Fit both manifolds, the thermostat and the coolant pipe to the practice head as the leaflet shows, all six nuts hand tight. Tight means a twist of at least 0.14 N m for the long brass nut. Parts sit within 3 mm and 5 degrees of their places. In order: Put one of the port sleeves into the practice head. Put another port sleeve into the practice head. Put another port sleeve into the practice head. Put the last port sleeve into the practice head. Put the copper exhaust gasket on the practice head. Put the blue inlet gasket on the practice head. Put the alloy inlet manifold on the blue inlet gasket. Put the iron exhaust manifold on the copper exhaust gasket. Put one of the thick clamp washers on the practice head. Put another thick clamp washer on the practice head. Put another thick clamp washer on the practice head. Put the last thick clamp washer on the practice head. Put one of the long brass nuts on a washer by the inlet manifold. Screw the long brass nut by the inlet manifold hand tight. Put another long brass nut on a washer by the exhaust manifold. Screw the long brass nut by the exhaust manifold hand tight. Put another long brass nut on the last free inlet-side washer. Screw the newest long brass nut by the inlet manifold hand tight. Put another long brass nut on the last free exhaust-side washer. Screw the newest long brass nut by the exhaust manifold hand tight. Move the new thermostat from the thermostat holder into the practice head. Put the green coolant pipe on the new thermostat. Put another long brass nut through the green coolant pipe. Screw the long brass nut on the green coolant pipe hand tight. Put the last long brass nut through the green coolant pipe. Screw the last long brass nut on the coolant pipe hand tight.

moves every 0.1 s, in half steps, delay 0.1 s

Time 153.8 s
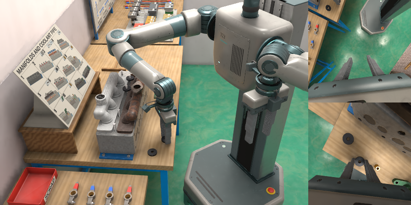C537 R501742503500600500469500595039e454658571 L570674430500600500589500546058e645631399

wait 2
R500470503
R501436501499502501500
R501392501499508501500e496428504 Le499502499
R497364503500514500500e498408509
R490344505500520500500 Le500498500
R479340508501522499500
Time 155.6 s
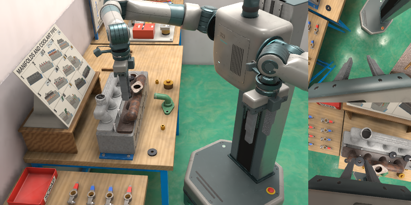C537 R460688510501600500507500600039e451627595 L570674430500600500589500546058e645631399

R473594508
R492578503
R499546501
hold
hold
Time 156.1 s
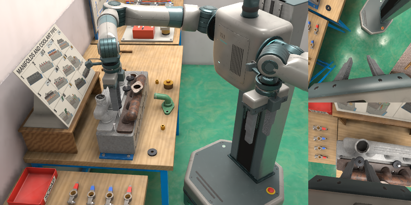C537 R452702512500600500513500599039e449636597 L569674430500600500589500546058e645631399

R503500503
hold
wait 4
R501502501
R501506501
R501508501
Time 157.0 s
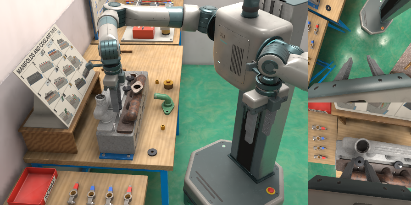C537 R452704512500600500513500599039e449637597 L570674430500600500589500546058e645631399

R500510503
R500510503
R500512503
R500498503
hold
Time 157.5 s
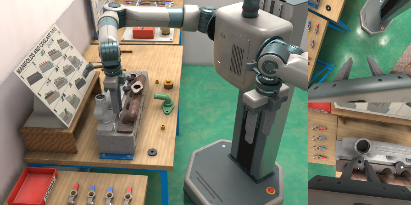C537 R452705512500600500513500599039e449638597 L570674430500600500589500546058e645631399

hold
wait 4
R502502504
R502504504
R502508504
hold
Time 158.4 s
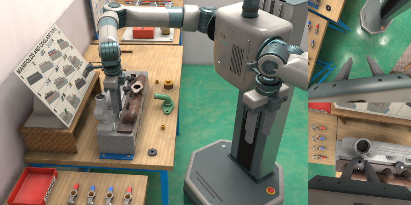C537 R452705512500600500513500599039e449638597 L570674430500600500589500546058e645631399

hold
hold
hold
R503504503
hold
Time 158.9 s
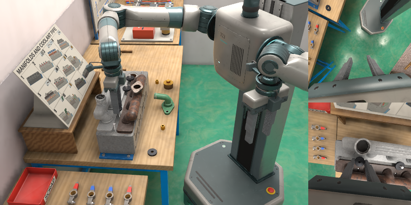C537 R452706512500600499513501599039e449638597 L570674430500600500589500546058e645631399

R501506501
hold
hold
hold
hold
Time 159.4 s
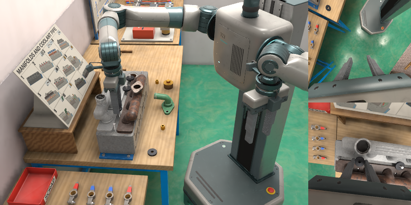C537 R452706512500600500513500599039e449638597 L570674430500600500589500546058e645631399

R502506504
R502508504
hold
R501508501
R501506501
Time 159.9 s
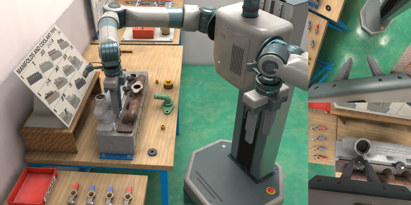C537 R452706512500600500513501599039e449638597 L570674430500600500589500546058e645631399

R500506503
R499506504
hold
R502506504
R503506506
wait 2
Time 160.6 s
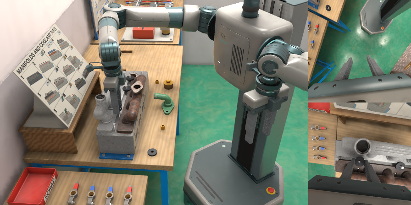C537 R452706512500600499513501599039e449638597 L570674430500600500589500546058e645631399

R504504504
R506504503
R504506501
hold
R499504504
R499502504
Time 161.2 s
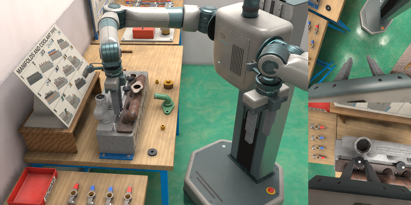C537 R453707512500600500512500599039e449639597 L570674430500600500589500546058e645631399

R499504504
R500504503500500500500
R500506503
R500506503
R500508503
R500508503499500499500
R500510503
hold
R500508503
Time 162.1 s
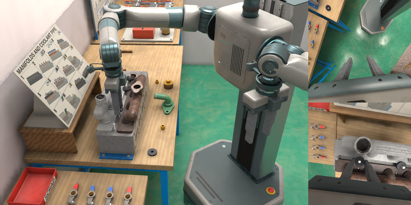C537 R453707512501600499512501599039e449639597 L570674430500600500589500546058e645631399

hold
R500498503
hold
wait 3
R500490503
R500480503500500503500
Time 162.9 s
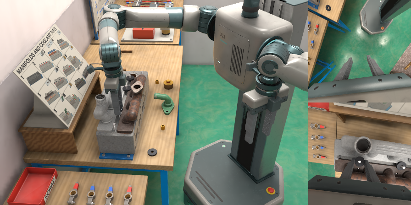C537 R453707512501600499512501599039e449639597 L570674430500600500589500546058e645631399

R500474503
R500474503
hold
R500490503
hold
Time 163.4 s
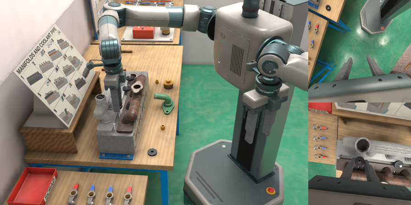C537 R452703512500600499512501599039e449637597 L570674430500600500589500546058e645631399

hold
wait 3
R503468503
R507434501500498500500
R525398496501492501500
R551388492503486500500
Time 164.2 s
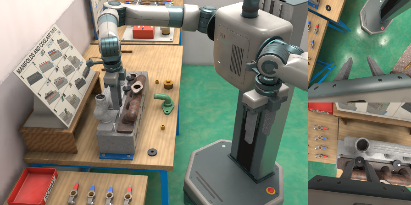C537 R453699512500600499512501599039e449635597 L569674430500600500589500546058e645631399

R589418486500480500500
R620464482501476499500
R636516478501474499500
R641548477501474499500
R638570477500474500500
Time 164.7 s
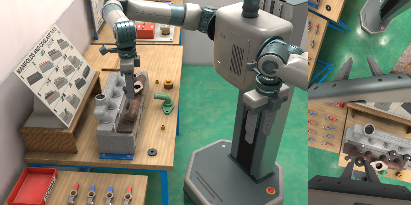C537 R470686508499600500499500600039e452626591 L570674430500600500589500546058e645631399

R634582478499474499500
R617600482499474499500e507550430
R597616486500474497500e506562437
R568634491500476497500
R541646497499476499500
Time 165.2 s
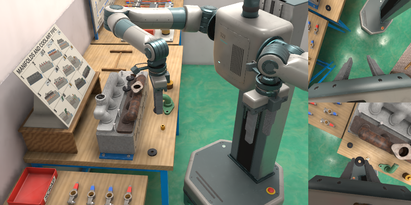C537 R496704503499600500480499598039e453634576 L570674430500600500589500546058e645631399

R520644499499482499500
R509634502
R503604503
R503576503499498501500
R501542501
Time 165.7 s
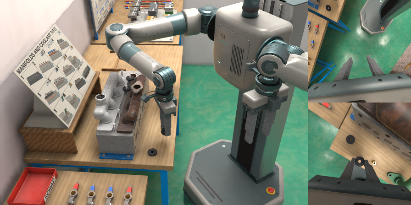C537 R501733503500600501469500595039e453653572 L569674430500600500589500546058e645631399

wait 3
R500498503
hold
hold
R500500503
R500502503
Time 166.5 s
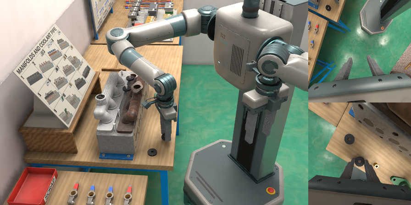C537 R501738503500600500469500595039e453657571 L570674430500600500589500546058e645631399

R500506503
R500508503
R501510501
R501510501
R501510501
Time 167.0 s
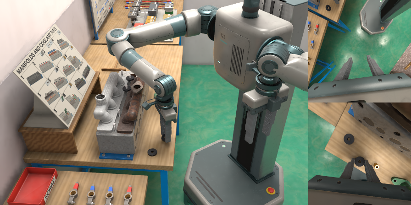C537 R501740503500600500469500595039e453658571 L570674430500600500589500546058e645631399

R500510503
R500508503
R500506503
hold
hold
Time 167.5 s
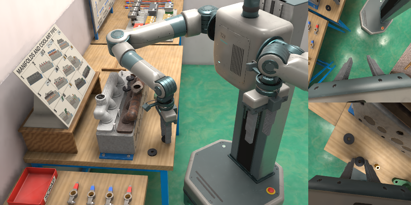C537 R501741503500600500469500595039e454659571 L570674430500600500589500546058e645631399

hold
hold
R502500504500500500524
hold
hold
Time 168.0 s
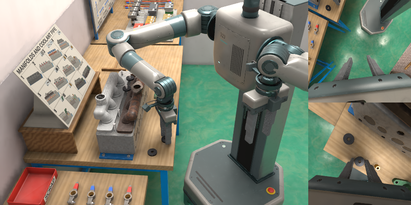C537 R501742503500600500469500595059e454659571 L570674430500600500589500546058e645631399

hold
R501494501
R501478501
R501462501
R500454503
R500458503
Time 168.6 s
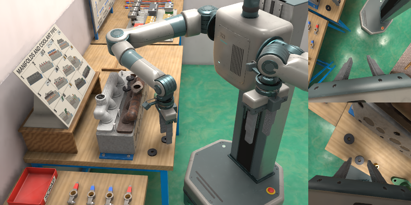C537 R501738503500600500469500595062e453658571 L570674430500600500589500546058e645631399

R500472503e499480501
Re499488501
hold
R501498501
hold
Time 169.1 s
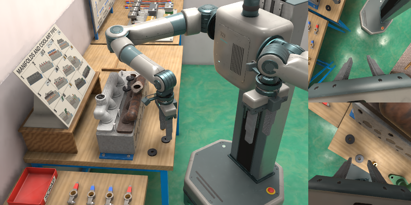C537 R501734503500600500469500595062e453654572 L570674430500600500589500546058e645631399

hold
R500498503
R500502503
R500522500
R500542500
R500548500
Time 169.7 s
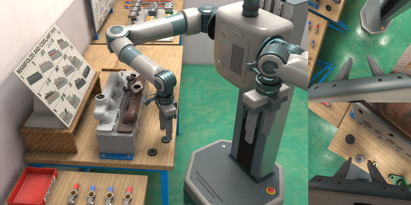C537 R501735503500600500469500595062e453654571 L570674430500600500589500546058e645631399

R500540500
R501524501
hold
hold
hold
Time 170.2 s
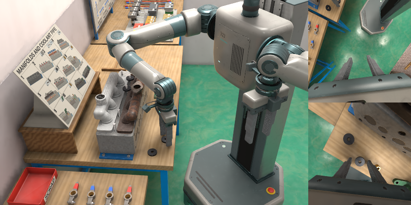C537 R501742502500600500469500595062e454660571 L570674430500600500589500546058e645631399

R501498501500500500460
R501498501500500500460
R501498501500500500460
hold
hold
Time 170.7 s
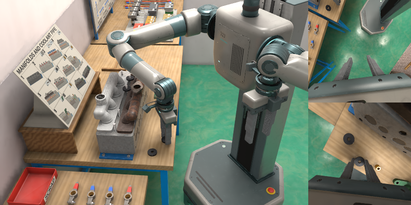C537 R501743502500600500469500595038e454660571 L570674430500600500589500546058e645631399

R500498503
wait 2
R500470503
R501436501499502499500
R501392501499508499500e494428503
R500362503500514500500e497408503
R490344505500520500500e499398510
R478338507500522500500e501398520
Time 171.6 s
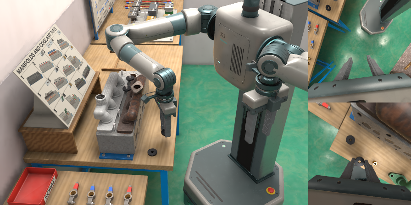C537 R501729502500600500472500596038e453650572 L570674430500600500589500546058e645631399

R452344513500524500500e498404541
R426358519501526499500e498414552
R398380523501526499500
R375402527500526500500
R358424530500526500500
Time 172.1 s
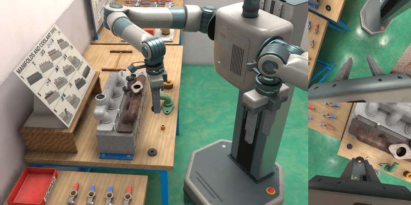C537 R490698504500600500489500599038e452631581 L570674430500600500589500546058e645631399

R349442532499526501500
R347466534501526501500
R356494533500524503500
R394542525500518503500
R437584516500512503500
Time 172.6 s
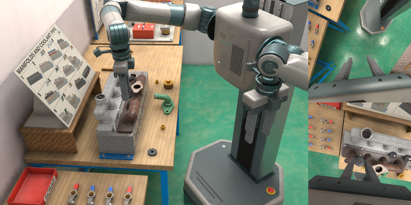C537 R460688510501600500507500600038e451628594 L570674430500600500589500546058e645631399

R473594508
R493578505
R500544503
hold
R502506504
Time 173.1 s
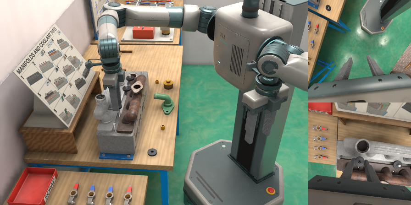C537 R452703512500600500513500599038e449637597 L569674429500600500589500546058e645631399

hold
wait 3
R501498501
R501500501
R501504501
R501506501
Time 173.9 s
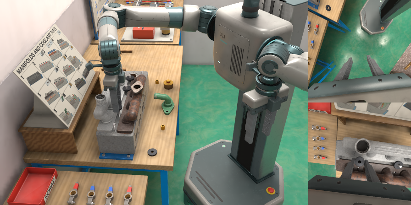C537 R452704512500600500513500599038e449638597 L570674430500600500589500546058e645631399

R500510503
R500510503
R500512503
R500498503
hold
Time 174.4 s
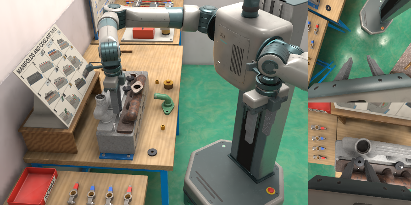C537 R452705512500600500513500599038e449638597 L570674430500600500589500546058e645631399

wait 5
R501500501
R501504501
R501506501
R503508503
hold
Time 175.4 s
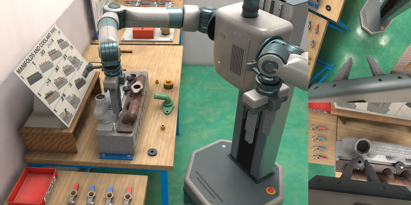C537 R452705512500600500513500599038e449638596 L570674430500600500589500546058e645631399

R500506503
R503506503
hold
R503504500
R501504501
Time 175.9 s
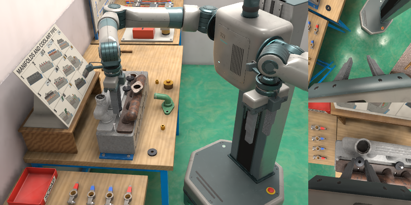C537 R452705512500600500513500599038e449639596 L570674430500600500589500546058e645631399

hold
R501506501
hold
R500504503499498499500
hold
R499506501
R500506503
R502504504
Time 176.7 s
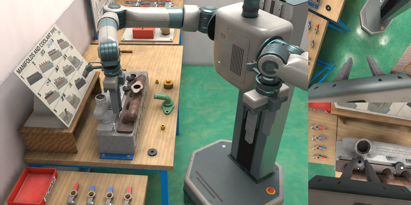C537 R452705512501600500512500599038e449639597 L570674430500600500589500546058e645631399

R500504506
R503506506
hold
R504504504
R506504503
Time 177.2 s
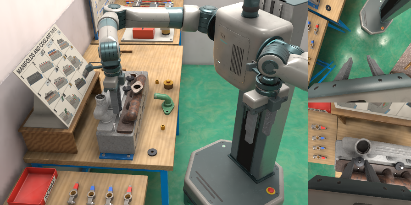C537 R452705512500600500512500599038e449639597 L570674430500600500589500546058e645631399

R503504503
R500506503
R500506503500500500500
hold
R500504503
hold
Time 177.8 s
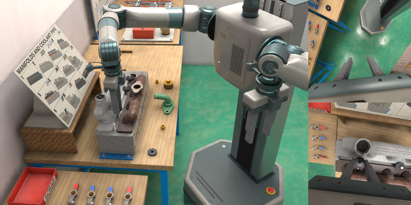C537 R452705512500600500512500599038e449639597 L570674430500600500589500546058e645631399

hold
R500506503
hold
R502508504
R497508500
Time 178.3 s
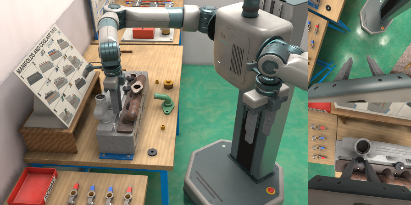C537 R452706512500600500512500599038e449639597 L570674430500600500589500546058e645631399

hold
R499506501
R500504503500500500500
hold
R500504503500498500500
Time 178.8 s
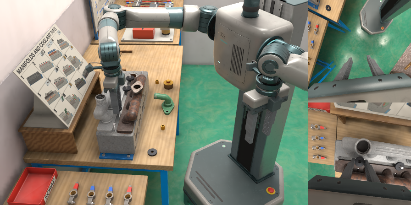C537 R452706512500600500512500599039e449639597 L570674430500600500589500546058e645631399

hold
R502506504
hold
R502508504
hold
R501508501501500499500
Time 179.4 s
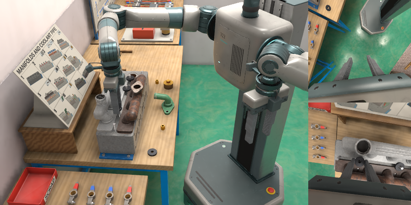C537 R452706512500600500511500599039e449639597 L570674430500600500589500546058e645631399

R500506503
hold
R502506504
hold
R502504504
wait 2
R502506504
R502506507
R503504506
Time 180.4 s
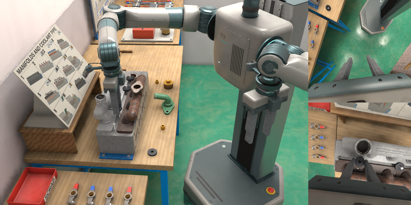C537 R452706512501600500511500599038e449639597 L570674430500600500589500546058e645631399

hold
R504506504
R506506503
R504506501
R501504501
R499502504
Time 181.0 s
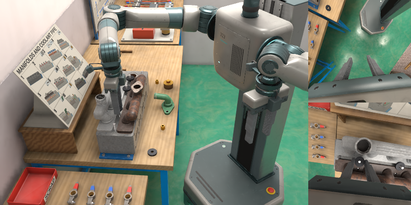C537 R452706512501600500511500599039e449640597 L570674430500600500589500546058e645631399

R499502504
R499504504
R500506503500500500500
R500506503
R500506503499500499500
hold
